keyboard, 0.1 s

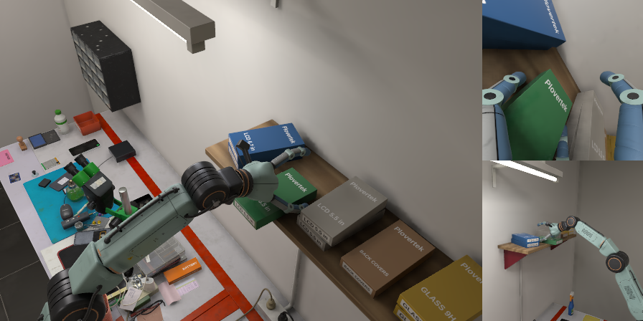R 118 700 721, 75 42 51, 66 -46 -59, 126, tips 0 -71 147, 62 36 147, -61 35 147. Camera 2267, 0 67 75, 100 0 0

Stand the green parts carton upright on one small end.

> x1 thumb 0 4 1 middle 3 -1 1
